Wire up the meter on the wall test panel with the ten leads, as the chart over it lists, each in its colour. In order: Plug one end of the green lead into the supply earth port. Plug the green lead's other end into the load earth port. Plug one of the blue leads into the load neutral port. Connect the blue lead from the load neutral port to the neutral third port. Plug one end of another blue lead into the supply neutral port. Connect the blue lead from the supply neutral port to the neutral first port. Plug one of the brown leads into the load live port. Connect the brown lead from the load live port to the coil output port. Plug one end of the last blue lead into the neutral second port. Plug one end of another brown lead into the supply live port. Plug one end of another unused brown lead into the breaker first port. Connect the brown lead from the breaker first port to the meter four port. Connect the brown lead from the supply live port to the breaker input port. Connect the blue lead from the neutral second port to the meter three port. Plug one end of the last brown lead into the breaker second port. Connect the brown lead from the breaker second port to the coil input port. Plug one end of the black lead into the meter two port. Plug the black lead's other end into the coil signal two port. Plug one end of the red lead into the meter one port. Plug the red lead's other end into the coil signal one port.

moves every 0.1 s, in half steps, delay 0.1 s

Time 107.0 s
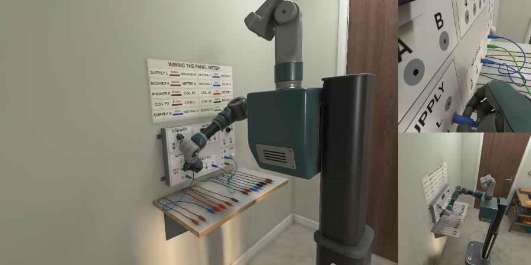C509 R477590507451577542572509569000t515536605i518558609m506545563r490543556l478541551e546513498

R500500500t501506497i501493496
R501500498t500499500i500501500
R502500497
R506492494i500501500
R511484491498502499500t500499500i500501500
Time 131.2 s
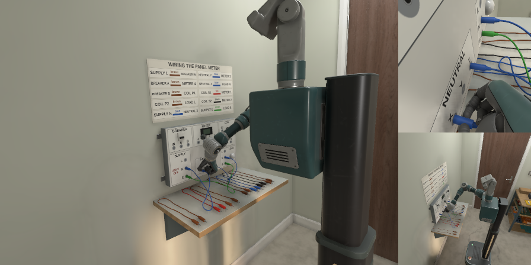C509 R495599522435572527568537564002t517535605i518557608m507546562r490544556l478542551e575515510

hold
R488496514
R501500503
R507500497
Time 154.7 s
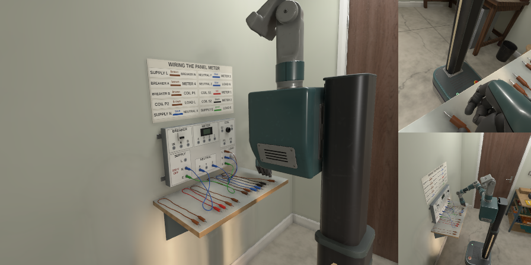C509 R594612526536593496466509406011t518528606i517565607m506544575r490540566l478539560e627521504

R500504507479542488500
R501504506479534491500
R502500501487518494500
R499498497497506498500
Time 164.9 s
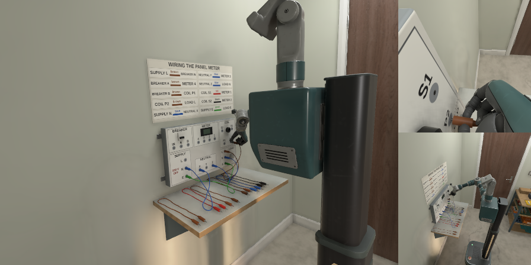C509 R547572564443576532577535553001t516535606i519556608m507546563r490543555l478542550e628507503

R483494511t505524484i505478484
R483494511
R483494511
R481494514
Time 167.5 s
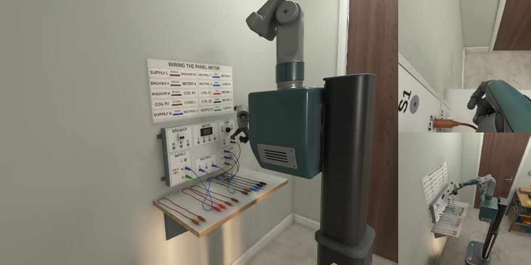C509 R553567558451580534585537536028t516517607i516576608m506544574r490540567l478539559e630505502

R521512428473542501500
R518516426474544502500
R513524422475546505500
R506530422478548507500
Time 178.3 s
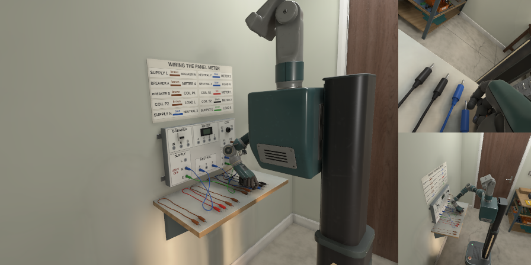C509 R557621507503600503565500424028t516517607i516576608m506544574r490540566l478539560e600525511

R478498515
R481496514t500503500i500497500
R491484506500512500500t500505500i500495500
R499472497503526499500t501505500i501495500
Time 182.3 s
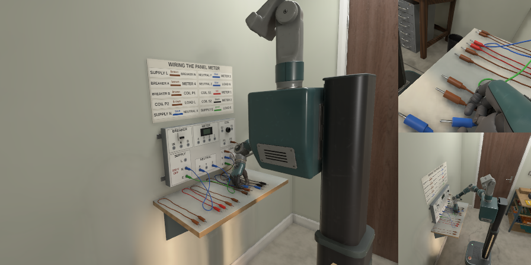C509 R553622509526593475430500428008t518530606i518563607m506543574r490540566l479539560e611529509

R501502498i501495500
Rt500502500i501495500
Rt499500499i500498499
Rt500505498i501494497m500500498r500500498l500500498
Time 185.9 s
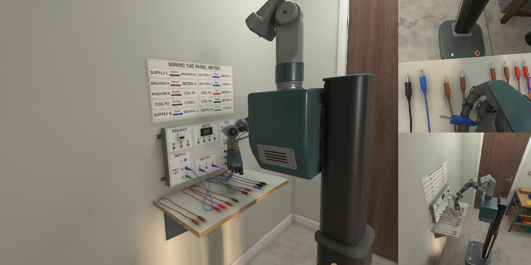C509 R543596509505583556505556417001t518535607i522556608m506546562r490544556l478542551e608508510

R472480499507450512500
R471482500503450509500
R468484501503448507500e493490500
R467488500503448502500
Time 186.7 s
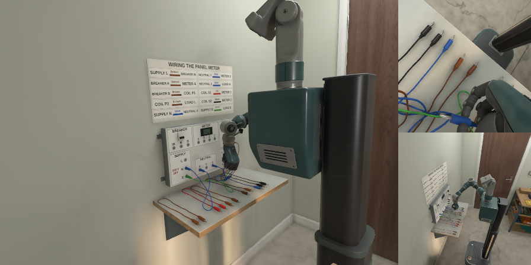C509 R528591510458578546556562445001t519535607i521556608m506546562r490544556l478542551e605505510

R467508507517452504500e484498502
R469510511519452508500e490500501
R470512513518454512500e504506501
R470516516518456517500e516514501
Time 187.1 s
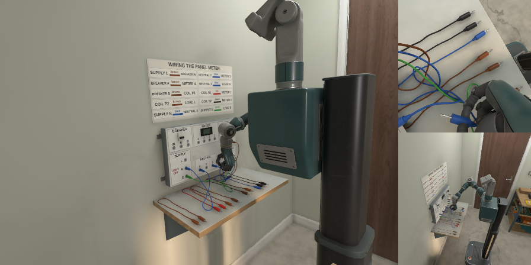C509 R520592512440571536568570477002t519535607i521556608m506546562r490544556l478542551e601505510

R472516520515456522500i500488493e527520499
R473518523512456522500t502514492
R476520522510458525500t503516490i501486491e541538496
R477518523507462526500t503519489i502484490m500499500e539542495
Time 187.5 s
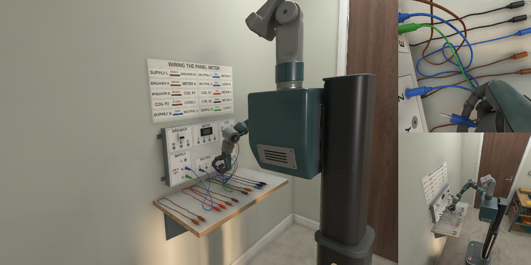C509 R513596516420557519559580506001t519535607i520556608m506546562r490544556l478542551e605509510

R483518522503464524500t503521487i503482488
R482514520500468522500t500522486i504480486
R487514516501474517500t500524484i505478484
R490510512501480513500t500520487i504481487r500500499
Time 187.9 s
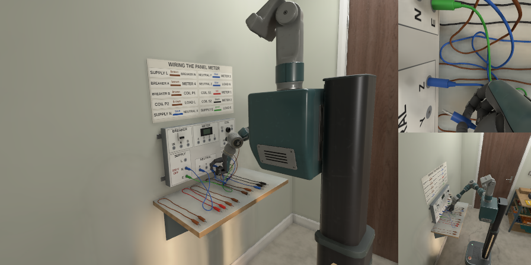C509 R508600520410543497541589520000t520536606i519556608m506545562r490544556l478542551e611515509

R494504506500490507500t500516491i503485491m500501499r500500498l500501499
Rt499512494i502489494
hold
Rr500500501l500499500
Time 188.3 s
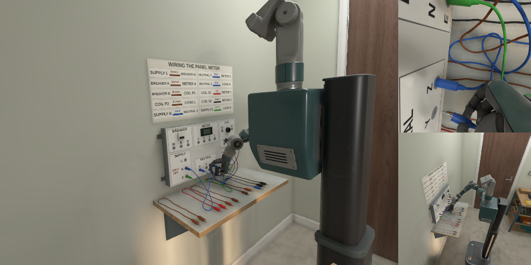C509 R507601521408539491536591522001t519535607i518556608m506546562r490544555l478543550e611516509

hold
hold
hold
R499500494
hold
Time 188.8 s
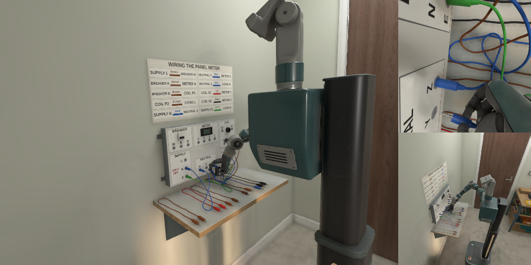C509 R507601521408539491536591522001t518535607i518557608m506546562r490544556l478542550e611516509

hold
R499498497
Rm500499501l501500501
R499498502500496500500
R497494508498490499500
R496492507498490499500
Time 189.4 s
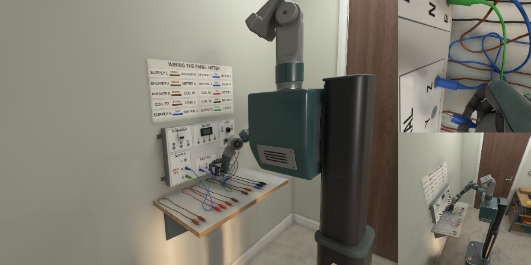C509 R507601521408539490536591522001t518535607i518557608m506545562r490544556l478542551e611516509

Rt501513492i503487492
Rt501516491i503485491
Rt502518489i504483489
Rt502520487i504481487
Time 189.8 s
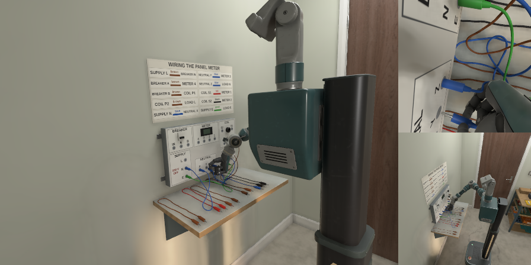C509 R507600522409539486535591523000t518535607i518556608m506545562r490544556l478542551e611516510

Rt502523484i505478484
R498498499502498501500t502524483i505478483
R496498499
R494498501
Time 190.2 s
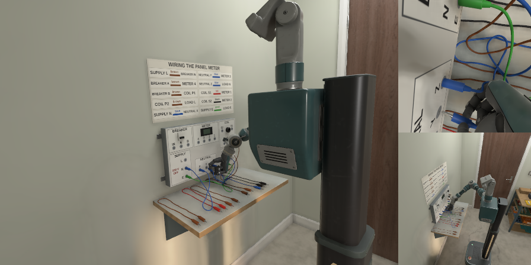C509 R507600522409539485535591523000t518536606i519556608m506545562r490544556l478542551e611516510

R495498504
R498496506
R502494508503502499500
R501494510504508501500
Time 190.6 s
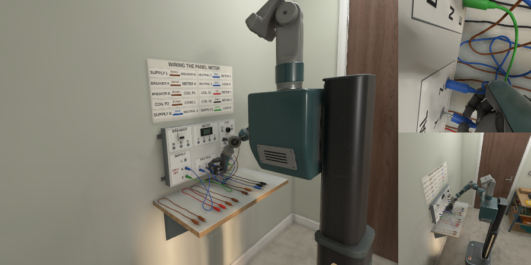C509 R506600523409538485534591524000t518536607i519556608m506545562r490544556l478542551e610516510

R497492512507514504500
R494494513508520505500
R491494513508518505500
R490492512505510503500t504525482i505476482
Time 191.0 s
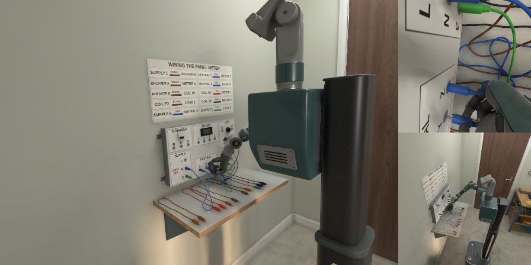C509 R506599526407537495535591524000t517536607i518557608m506545562r490544556l478542551e610516510

R490492512503506502500
R487492513
R485490516
R483490518
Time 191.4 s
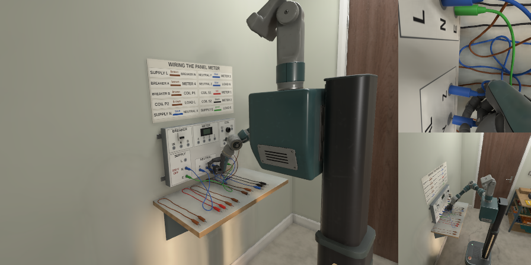C509 R505599527406535501534591523000t515536607i518557609m506545562r490544556l478542551e610517510

R481490518
R481490518
R480490520
R478492519
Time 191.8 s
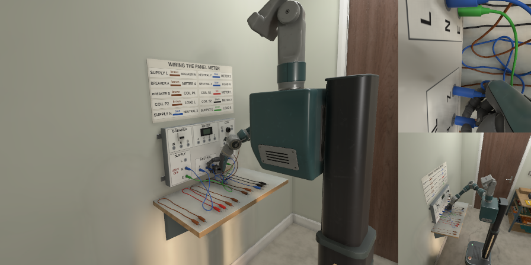C509 R504599529406535502535591523000t513537606i518557609m506545562r490544556l478542551e608517510

R478492522
hold
R485494512
R496496499
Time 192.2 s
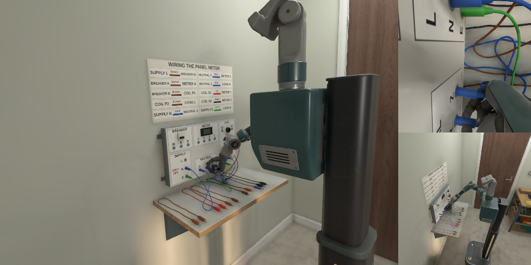C509 R503599529406535502535591523000t513537606i518557609m506545562r490544556l478542551e607517510

R502498494
hold
hold
R498498496
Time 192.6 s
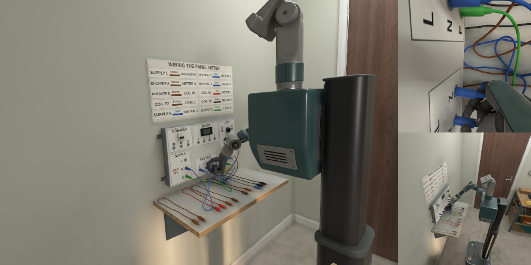C509 R504599529406535502534591523000t514536606i519557609m506545562r490544556l478542551e609518510

hold
Rt507522485i505478483m500500501r500499501
Rt505511494i502489491m500499505r500498504l500499501
Rt504498500i500503497m500498508r500498507l501498505
Rt503493501i499508499m500500506r500498508l501498508
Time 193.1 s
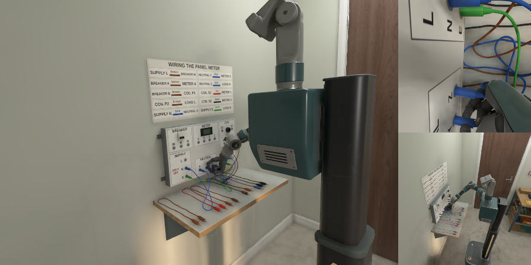C509 R504599529406535501534591524000t515536606i518557608m507544566r490542558l478541552e609518510

R505496496t502496500i499505500m500500504e500492500
R514492497t501492500i499509501m500500503r500499504
R522488493501502496500t499489501i498513500m500500502r500500503
R527486484499506490500t498488501i498517499m500500503r500500501
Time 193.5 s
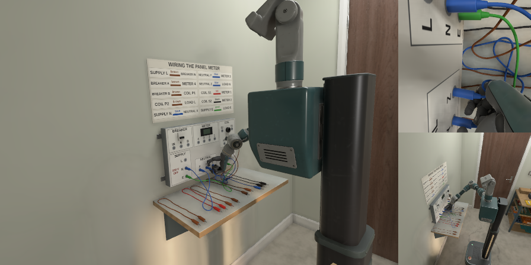C509 R506598529406535502534591524012t518528606i517567608m507543572r490540566l479539559e610517510

R526482472496512481500
R522480455494520472500t499496499i499505499
R515478441492526468500i500500499
R507478428488530463500i500497500e446470510
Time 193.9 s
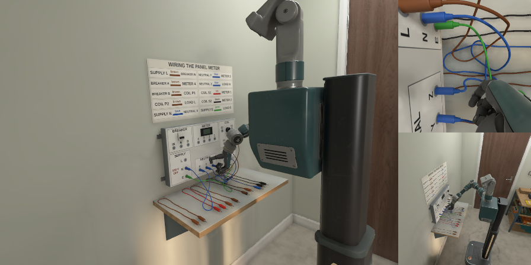C509 R511594522414549511550585516029t516518607i516581607m507543574r490540567l479540559e613513509

R499482418484532463500i500496501e430466512
R492484411479532467500e421474508
R484486404474534474500e423484504
R477488401472534481500i500499500e425492501
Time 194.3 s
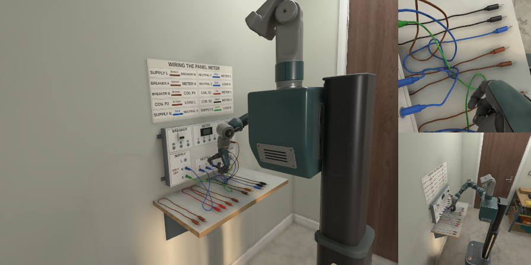C509 R512591506433570522571570492028t516517606i516577608m507543574r490540567l479540559e599507511

R467494397473534490500
R461500393477536499500
R457506390483538503500
R454510388492538504500
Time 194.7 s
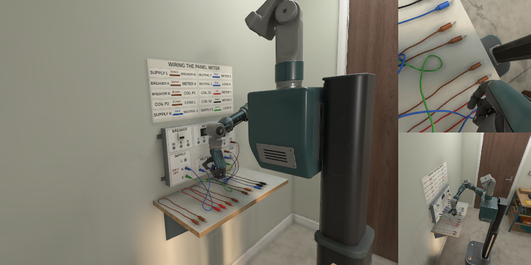C509 R505591484443578526568562461028t516517606i516576608m507543574r490540567l479540559e583507511

R449516388500538500500e388510474
R447520391503538492500
R448526397500538486500
R452528406494538480500
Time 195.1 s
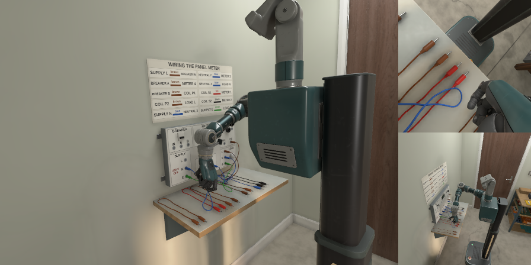C509 R494595461454579541555561444028t516517606i516576608m507543574r490540567l479540559e559510505

R457528419486536474500
R461530431477534473500
R469532446470532476500
R476532460465528480500
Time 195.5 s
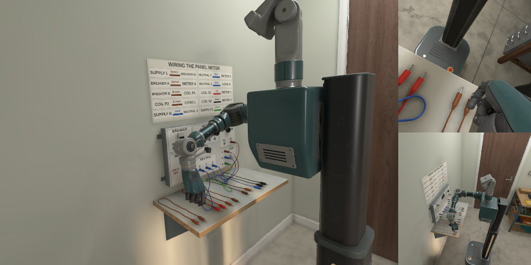C509 R486602445482590540547543423028t516517606i516576608m507543574r490540567l479540559e539520493

R482530473463526483500
R487530484462524485500
R491526492464522489500
R495520497468518491500
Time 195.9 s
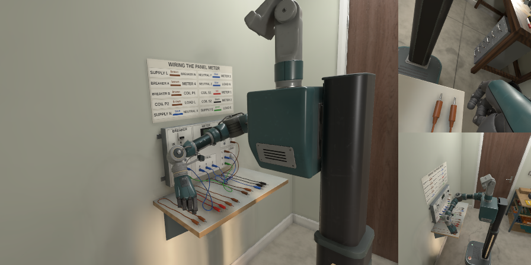C509 R483609439501599515534514407028t516517606i516576608m507543574r490540567l479540559e539533490

R498512499477510495500
R501506498489504498500
hold
hold
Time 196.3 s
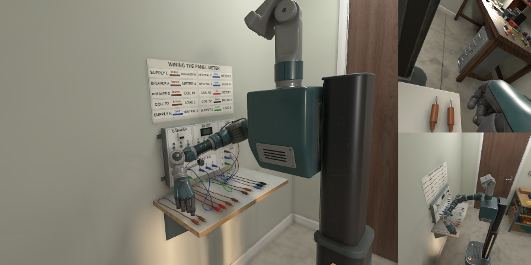C509 R483611438505600501528500404028t516517606i516576608m507543574r490540567l479540559e542540490

hold
R505508492
R512518486
R515524484
R517524485
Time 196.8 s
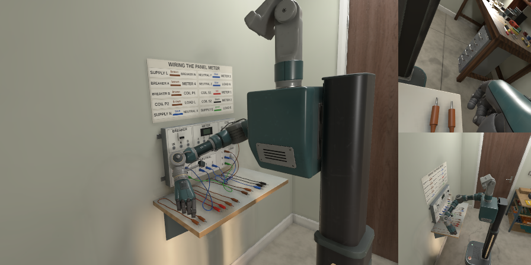C509 R484613437505600501528500404028t516517606i516576608m507543574r490540567l479540559e542541490

R514524485
R509520489
R504518493
R502516497
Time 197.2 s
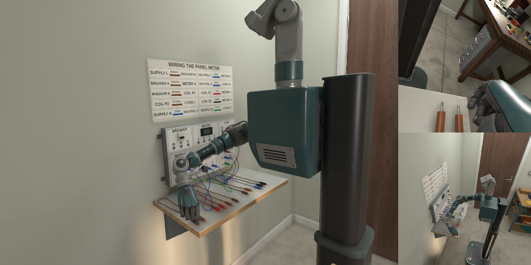C509 R487618434505600501528500404028t516517606i516576608m507543574r490540567l479540559e543544490

R500514500500494500500
R499510502500486500500
R498504503502478501500
R496500507502474501500
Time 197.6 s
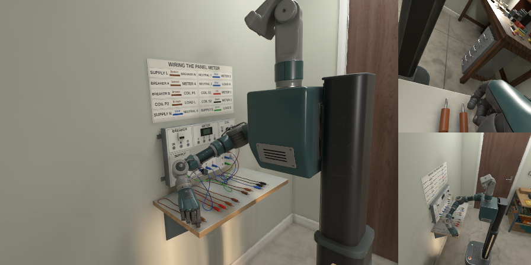C509 R487621434505600501533500406028t516517606i516576608m507543574r490540567l479540559e542546488

R491500513500482500500
R487500520500492500500
R486500522
R488496518500502500500t501503500i501497500
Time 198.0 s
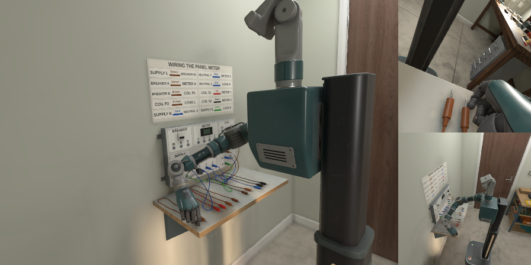C509 R485621438504600502545500411028t516517606i516576608m507543574r490540567l479540559e539545485

R493486510500512500500t501508500i501492500
R500474500501522498500t501507500i500498499
R503472495502530497500t501509498i501492497m500500498r500500498l500500499
R504474493503532495500t500499500i500496500m499500500r500500499l500499500
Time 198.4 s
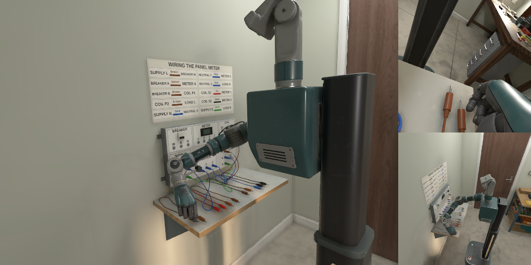C509 R483618440505600502537500407019t517524606i517571607m507543574r490540567l479540559e540544487

R507480490507536490500t500498500m500500501
R512486486511540483500t500500501i500498502m500500501r500500501l500500501
R514490485509542479500
R514492490506544480500t500502499i500497499
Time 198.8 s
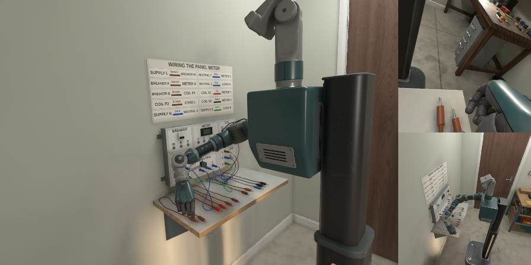C509 R485614439513599505511504401016t517525606i517567608m506543574r490540566l479539559e543540491

R513494494503544481500t501511496i502489495m500500498r500500498l500500498
R511494498499544480500t500502500i500501500m500501500r499500500l501500500
R506496506494544480500i499503501m500500501l500500501
R497500515492542480500t500496502r500500501l500500501
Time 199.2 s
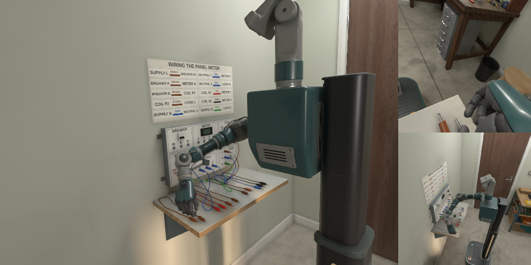C509 R489613437529596501479507403005t517532604i518560605m506543573r490540565l479539559e547539494

R487502527489540481500
R481502533485536483500
R484502528483532486500
R490504519482528488500
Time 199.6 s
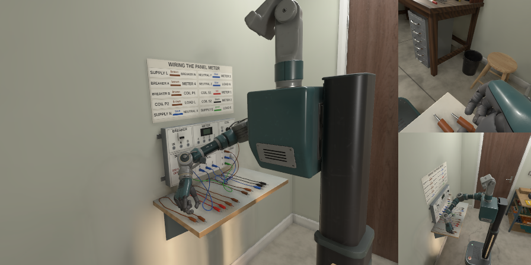C509 R487613442540590482451504413011t517529606i518565607m506543575r490540566l479539560e551541496

R495502508488516492500
hold
hold
hold
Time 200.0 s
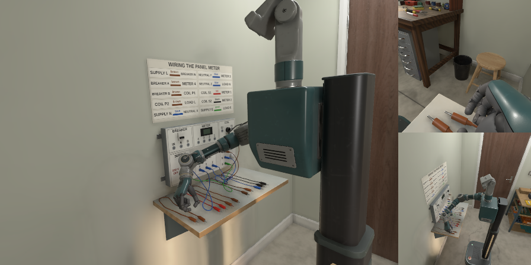C509 R486613445542585469440500420011t517528606i518565607m506543575r490540566l479539560e553545496

R498508489
R496518481
R495526475
R494528477
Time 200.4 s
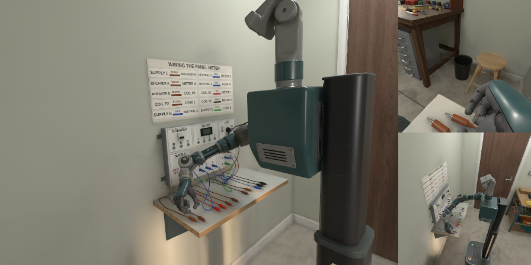C509 R485615443542586469440500420011t517528606i518565607m506543575r490540566l479539560e552546495

R495528485
R498526492
R501522496
R501516498t500503500i500498501
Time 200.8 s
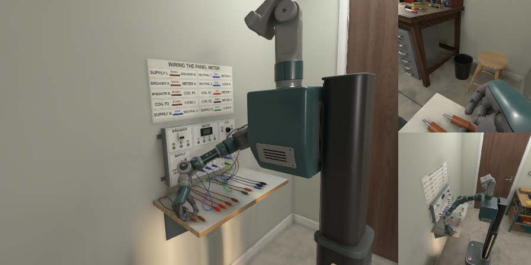C509 R484621440542586469441500420011t517528606i518565607m506543575r490540566l479539560e550549492

R499508497t500505500i500496501
R499508497i500495500
Ri501495500
Ri501495500
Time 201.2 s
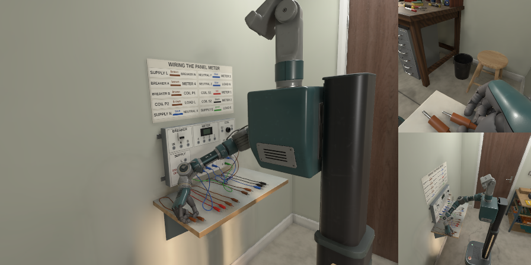C509 R484622439541586469441500420006t519531606i518562608m506543574r490540566l479539560e549550491

Rt499502500i501495500
Rt498503500i500495500
Rt499501499i500498499
Rt499507497i501494497m500500497r500500498l500500498
